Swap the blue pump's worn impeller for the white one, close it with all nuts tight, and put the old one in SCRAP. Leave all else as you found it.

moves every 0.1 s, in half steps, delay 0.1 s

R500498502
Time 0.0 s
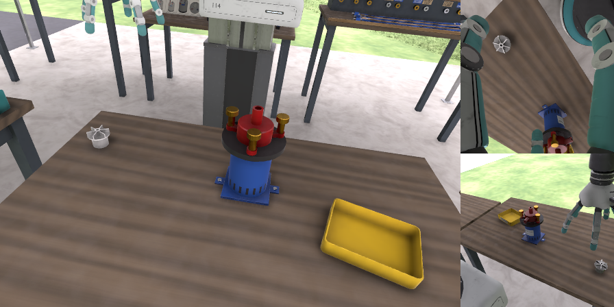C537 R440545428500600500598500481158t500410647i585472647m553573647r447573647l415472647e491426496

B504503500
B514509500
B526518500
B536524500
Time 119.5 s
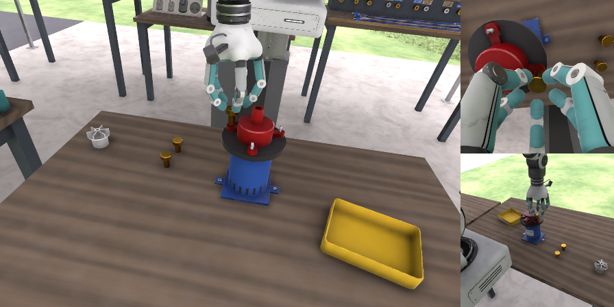C537 R506568380507600496479505598032t500476647i523493646m514519647r486519647l477493646e513432453

R498512502500506500500
R498506502
hold
hold
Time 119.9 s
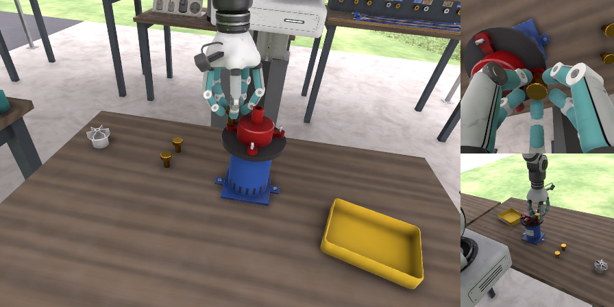C537 R506571380507600496490504599032t500476647i523493646m514519647r486519647l477493646e513433450

Rt500501500m499499500r501500500
R500498502500498500500t500504500i497501501m497496500r503497500l503501501
R500498502498496500500t500505500i496501500m497495500r503496500l504501500
R498498502498494500500t500505500i495501500m497495500r503496500l505501500
R498498504500488500500t500501500i494502500m499499500r503495500l505502500
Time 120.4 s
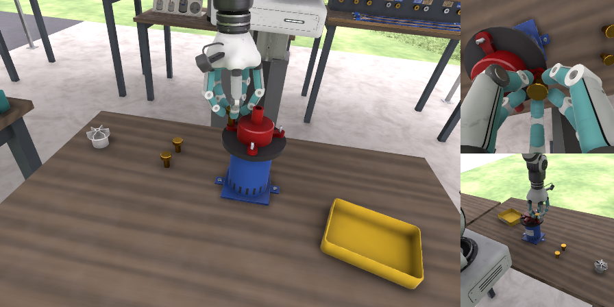C537 R506571380507600496487505599025t500480647i520493647m512517647r488517647l479493647e513433451

R498498502498474500500m500499499r501499499l505502500
R498498502496444502500t500505498i496501498m496494497r504496497l504502498
R498498502494414502500t500513494i486504491m490485491r510488491l513505492
R498500502494400502500t500519489i477506484m485478484r516480484l522508484
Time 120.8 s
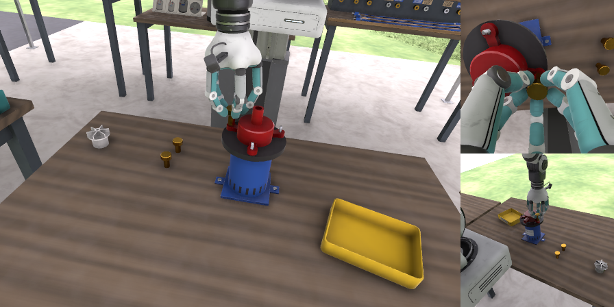C537 R506571380507600496465506594024t500480647i519495648m512516647r488516647l481494648e513433451

R498498502492398504500t500520488i474507482m483476482r518478482l525508483
R498496502492398504500
R498496502492398502500r517480484l523509484
R498496502492396502500m484478482
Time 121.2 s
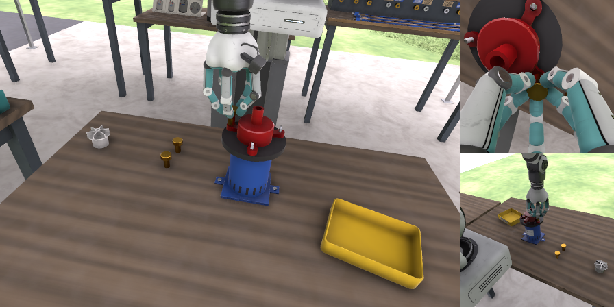C537 R506572380507600497406508535020t500482646i518495646m511515647r488514646l483494646e513434450

R498496502492396504500r518480484
R498496502492398504500
R498496502492398502500
R498496502492398502500
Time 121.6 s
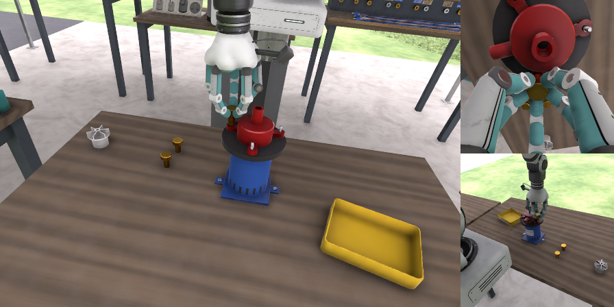C537 R506571380507600497409505459020t500482646i518495646m511515647r489514646l484494645e513434450

R498496502492398502500i474506482m483477482r518481484
R500496502492398504500
R500496502492398504500
R500496502492396502500i473505482m482477481l522507486
